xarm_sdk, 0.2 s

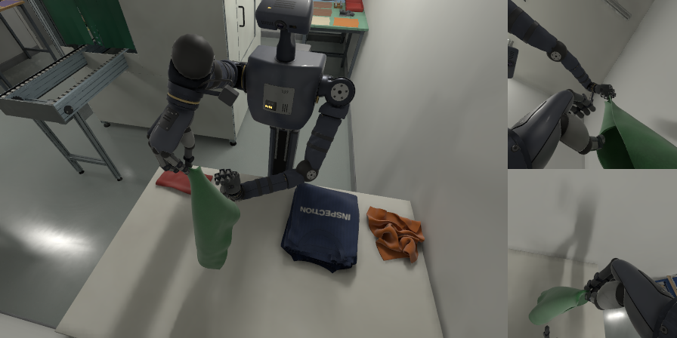R 677 -64 1373, -9 3 -100, 93 -36 -9, 0, tips 14 39 125, 22 51 126, 4 52 126, -12 47 121, -28 49 109. L 561 -57 1134, 82 31 49, 38 34 -86, 49, tips 15 -15 124, 21 -79 125, 4 -79 125, -12 -79 121, -28 -82 109. Base. Camera 960 198 1767, -62 -23 -75, -33 94 -1
right.set_servo_cartesian([677.5, -63.7, 1372.8, -174.7, 0.1, 68.7])
right.set_gripper_position(0)
right.move_thumb(14.0, 38.8, 125.0)
right.move_index(22.5, 51.4, 126.0)
right.move_middle(4.4, 52.2, 126.1)
right.move_ring(-12.1, 46.9, 121.3)
right.move_little(-27.6, 48.6, 109.3)
left.set_servo_cartesian([561.3, -56.5, 1134.0, -60.5, 9.1, -63.8])
left.set_gripper_position(436)
left.move_thumb(15.0, -14.6, 124.3)
left.move_index(21.0, -78.8, 125.1)
left.move_middle(3.9, -79.0, 125.1)
left.move_ring(-12.4, -79.3, 121.1)
left.move_little(-27.7, -81.6, 109.1)
base.move(0.0, 0.0, 0.0)

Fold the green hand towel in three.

right.set_servo_cartesian([676.7, -62.6, 1373.4, -174.8, 0.1, 68.7])
right.move_thumb(19.6, 75.5, 105.8)
right.move_index(18.3, 29.8, 115.9)
right.move_middle(5.2, 41.3, 119.6)
left.set_servo_cartesian([571.1, -63.0, 1138.3, -58.7, 9.2, -57.1])
left.set_gripper_position(435)
left.move_thumb(15.1, -14.4, 124.3)
left.move_index(21.0, -78.9, 125.0)
left.move_ring(-12.4, -79.5, 121.2)
left.move_little(-27.4, -81.2, 109.0)
